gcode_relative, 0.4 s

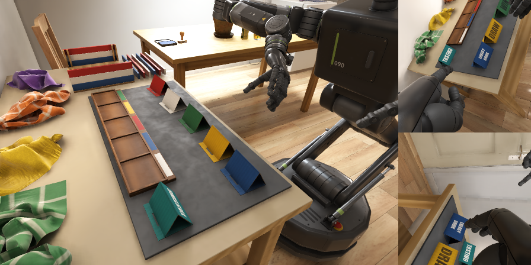R 466 -35 862, 71 -2 -71, 4 100 1, 96, tips 15 -12 123, 21 104 125, 4 106 125, -13 107 122, -28 102 103. L 463 330 949, -6 6 -100, -76 64 9, 0, tips 26 -83 87, 27 -144 97, 5 -40 64, -10 -38 58, -21 -38 54. Base. Camera 915 400 1162, -41 -70 -58, -87 49 2

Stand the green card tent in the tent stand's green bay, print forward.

T1 G91 G1 X-2.3 Y-3.3 Z0.5 A-0.9 B-0.8 C1.7 S96.0
